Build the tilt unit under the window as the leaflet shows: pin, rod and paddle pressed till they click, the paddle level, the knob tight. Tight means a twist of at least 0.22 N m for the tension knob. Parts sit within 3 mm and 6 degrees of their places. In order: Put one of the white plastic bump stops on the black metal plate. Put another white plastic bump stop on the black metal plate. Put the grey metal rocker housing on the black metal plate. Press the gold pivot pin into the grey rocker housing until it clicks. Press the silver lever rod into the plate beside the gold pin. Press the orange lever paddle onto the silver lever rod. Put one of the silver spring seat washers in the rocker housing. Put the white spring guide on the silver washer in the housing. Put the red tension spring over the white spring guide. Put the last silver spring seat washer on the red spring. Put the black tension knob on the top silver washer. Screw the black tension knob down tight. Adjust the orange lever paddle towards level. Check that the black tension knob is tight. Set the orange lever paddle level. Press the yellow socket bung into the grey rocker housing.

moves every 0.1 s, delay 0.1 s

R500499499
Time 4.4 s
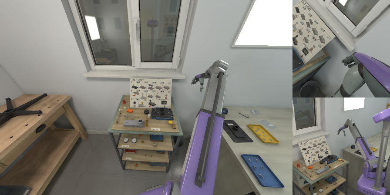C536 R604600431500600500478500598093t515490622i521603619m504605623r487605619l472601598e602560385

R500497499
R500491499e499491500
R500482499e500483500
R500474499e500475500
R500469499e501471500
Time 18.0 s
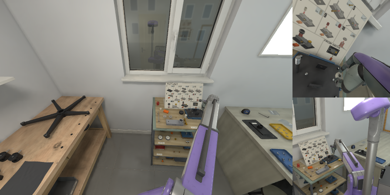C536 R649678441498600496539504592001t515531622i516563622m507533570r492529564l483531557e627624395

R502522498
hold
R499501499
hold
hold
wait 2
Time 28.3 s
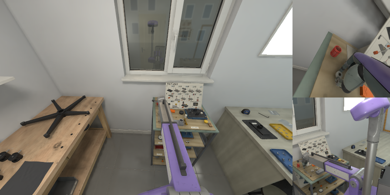C537 R544692459499600497538503592001t515534621i515566622m507534582r492530574l484531564e538639408

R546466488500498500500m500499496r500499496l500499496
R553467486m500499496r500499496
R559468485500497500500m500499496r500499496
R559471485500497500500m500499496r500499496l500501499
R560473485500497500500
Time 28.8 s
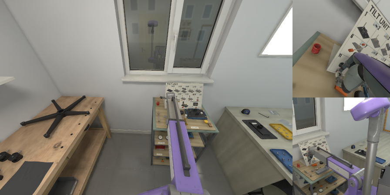C537 R564677454499600496535504594000t515534621i516565622m507532576r492528569l484530559e556626404

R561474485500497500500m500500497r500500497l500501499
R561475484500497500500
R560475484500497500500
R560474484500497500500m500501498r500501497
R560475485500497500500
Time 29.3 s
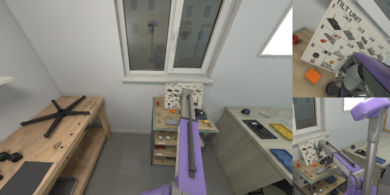C536 R593664449499600497530504595000t515534621i516565622m507532572r492528566l483531557e581615400

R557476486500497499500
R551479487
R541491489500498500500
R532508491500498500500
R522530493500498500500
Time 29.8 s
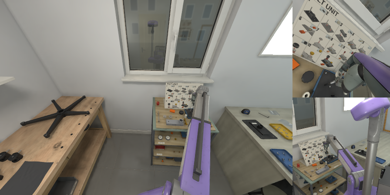C536 R618655443499600496526504596000t515534621i516565622m507533570r492529564l483531557e604606395

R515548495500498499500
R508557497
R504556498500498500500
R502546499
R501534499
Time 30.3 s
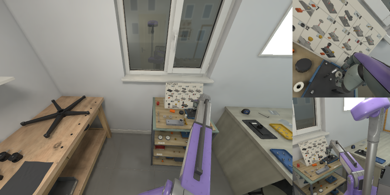C536 R625676441499600496523504597000t515534621i516565622m507533570r492529564l483531557e611625393

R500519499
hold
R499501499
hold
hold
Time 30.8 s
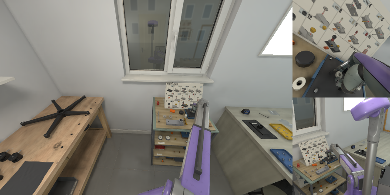C536 R626686441499600496522504597000t515534621i516565622m507533570r492529564l483531557e611633393

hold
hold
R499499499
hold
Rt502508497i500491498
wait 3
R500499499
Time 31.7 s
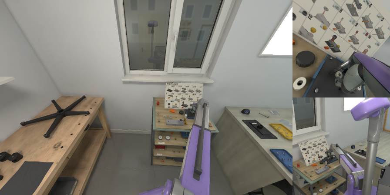C536 R626686441499600496522504597000t516534621i515565622m507533570r492529564l483531557e611633393

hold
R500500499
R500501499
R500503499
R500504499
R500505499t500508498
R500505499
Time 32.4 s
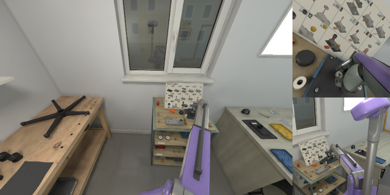C536 R626687441499600496522504597000t516534621i515565622m507533570r492529564l483531557e611634393

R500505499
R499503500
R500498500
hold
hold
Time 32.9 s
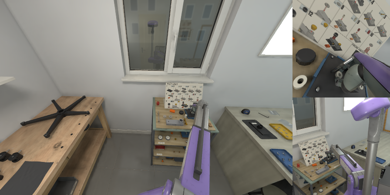C536 R626689441499600496522504597000t516533621i515565622m507532570r492529564l483531557e611636393

hold
hold
hold
Rt500506498i501494499
Rt500501500i500499500r500500499
Rt500499500i500501500r500501500
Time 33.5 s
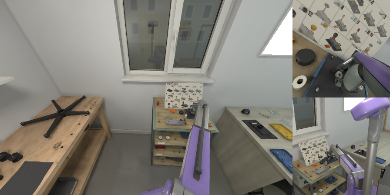C536 R626689441499600496522504597001t516533621i515565622m507532570r492529564l483531557e611635393

Rr499500500
R499498499t500499500i500501500r500500499
Rt500499500i500501500r500500499
Rt500496500i500504500
Rt500490500i500509501m500500505r500500503l500500505
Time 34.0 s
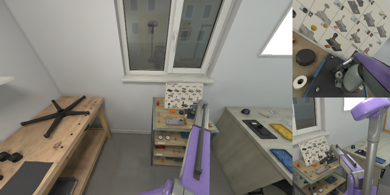C536 R626688441499600496522504597004t516531622i515567622m507533570r492529565l483531557e611635393

Rt500485500i500514501m500501505r499501506
Rt500484500i500516500m500502511l500501510
Rt500487500i500512499m500502507l500501506
R500500500t499492500m500502507r500501503
Ri499502500m499502506r500501503l500501502
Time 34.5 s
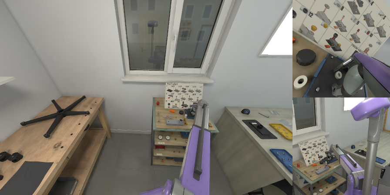C536 R626688441499600496522504597032t516512622i515586623m507533579r492530572l482531565e611635393

Ri500499500m499503507l500501502
Ri500498500m499503508r499501503l500501502
Rm500504509l500501502
R500496500m500505508r500500502l500501502
R500483500r500500502
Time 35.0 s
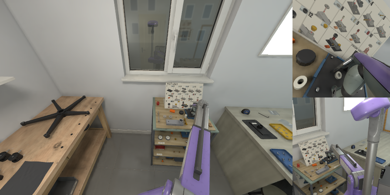C536 R626688441499600497522503597036t515510622i515585623m506536589r491532576l482532567e611635393

R499469500500499500500
R494458498m500498496l500500503
R487457497501498500500m500497495
R475466496501497500500m500497495l500500501
R463481493500497500500l500500501
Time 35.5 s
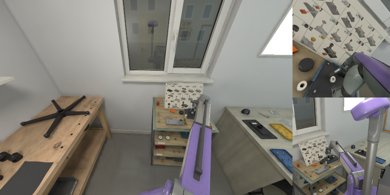C536 R623672441499600497520503598036t515510622i515585623m506537588r491532578l482533570e609623392

R451496487500496500500
R446506479501495500500
R447511469501495500500
R451512461501495500500
R455512456501495500500
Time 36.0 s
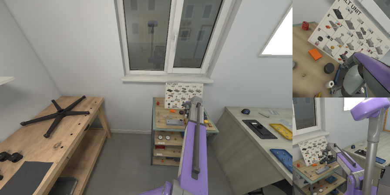C536 R600673431500600498513502599036t515510622i515585623m506536587r491532578l481533570e591622383

R460511454501495500500
R466511457
R472510464500497501500
R479508473
R486506483
